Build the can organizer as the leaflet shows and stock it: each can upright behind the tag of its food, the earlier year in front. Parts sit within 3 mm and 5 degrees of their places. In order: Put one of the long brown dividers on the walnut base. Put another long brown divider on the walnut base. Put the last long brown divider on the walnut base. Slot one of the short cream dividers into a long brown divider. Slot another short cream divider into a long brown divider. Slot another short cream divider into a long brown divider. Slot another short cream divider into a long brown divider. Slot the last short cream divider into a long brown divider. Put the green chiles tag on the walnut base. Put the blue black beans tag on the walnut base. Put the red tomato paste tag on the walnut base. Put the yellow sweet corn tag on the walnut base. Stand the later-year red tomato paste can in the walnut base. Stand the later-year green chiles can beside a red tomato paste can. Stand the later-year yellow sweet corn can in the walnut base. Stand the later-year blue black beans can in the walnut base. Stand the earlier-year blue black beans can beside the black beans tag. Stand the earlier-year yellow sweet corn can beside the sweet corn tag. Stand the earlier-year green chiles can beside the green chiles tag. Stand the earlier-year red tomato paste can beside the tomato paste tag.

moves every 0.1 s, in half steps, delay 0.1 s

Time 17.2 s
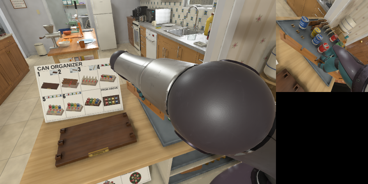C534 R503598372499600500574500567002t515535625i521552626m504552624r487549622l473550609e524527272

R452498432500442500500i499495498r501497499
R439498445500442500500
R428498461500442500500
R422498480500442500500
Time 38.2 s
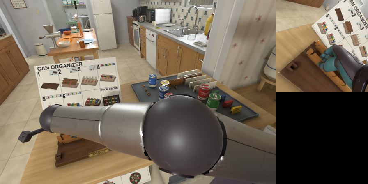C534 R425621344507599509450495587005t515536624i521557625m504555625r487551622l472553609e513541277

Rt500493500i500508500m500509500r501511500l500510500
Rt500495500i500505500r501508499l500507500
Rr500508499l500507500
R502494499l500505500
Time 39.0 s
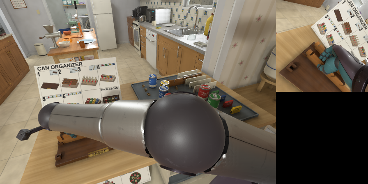C534 R426616344507599509450495587020t515530624i521564625m504564625r488565621l472567609e514539277

R565408548
R596424573498500501500
R622452594
R637474606496500501500
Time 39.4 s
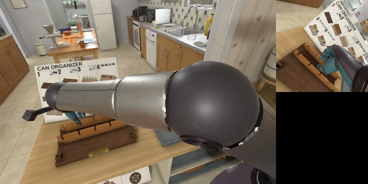C534 R437604353506599509450495587020t515529624i521565625m504565625r488566621l472567609e522527281

R643490610
R645496611497500503500
R645498610
R645498610
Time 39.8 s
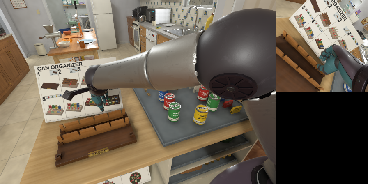C534 R458603370505600507450496587020t515529624i521565625m504565625r488566621l472567609e532517289

R645496611499502503500
R645498611497502503500
R647496611
R647496611496500501500
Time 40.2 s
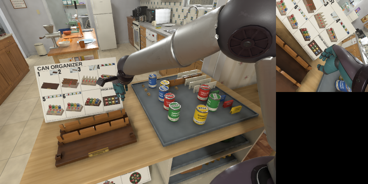C534 R480603388504600506451497587020t515529624i521565625m504565625r488566621l472567609e543511300

R647496611496500501500
R645498611
R646498613499502503500
R646498613499502503500
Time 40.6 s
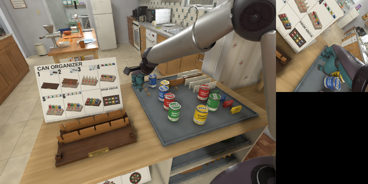C534 R502603405504600504451498587020t515529624i521565625m504565625r488566621l472567609e555509313

R646496613497502503500
R647496611497500503500
R647496611497500503500
R647498611e577526578
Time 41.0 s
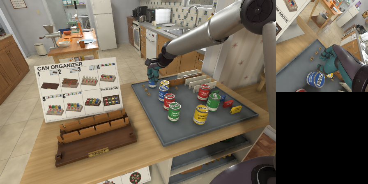C534 R523603422502600502452499587020t515529624i521565625m504565625r488566621l472567609e567510325

R645498611497502505500e572534577
R642498608
R634498603
R622500592499500503500
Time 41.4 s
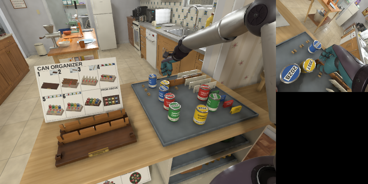C534 R545603439501600501452500588020t515529624i521565625m504565625r488566621l472567609e578516337

R605504581
R590508567
R567516549
R544520531
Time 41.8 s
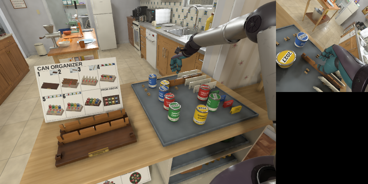C534 R559604451500600500452500588020t515529624i521565625m504565625r488566621l472567609e585522345

R525518517
hold
hold
hold
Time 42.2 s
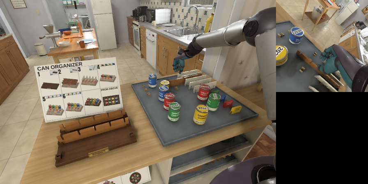C534 R562606453500600500452500588020t515529624i521565625m504565625r488566621l472567609e587525347

hold
hold
hold
hold
R499500496
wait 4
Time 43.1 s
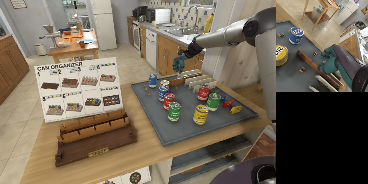C534 R562606453500600500452500588020t515529624i521565625m504565625r488566621l472567609e587525347

R501514497
R501532497
R501554497
R502564499
R501566497
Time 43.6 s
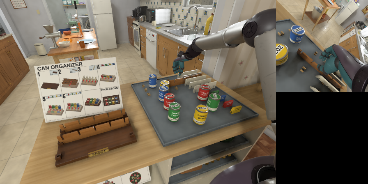C534 R562611453500600500452500588020t515529624i521565625m504565625r488566621l472567609e587527349

R501560497
R501550497
R501538497
R501524497
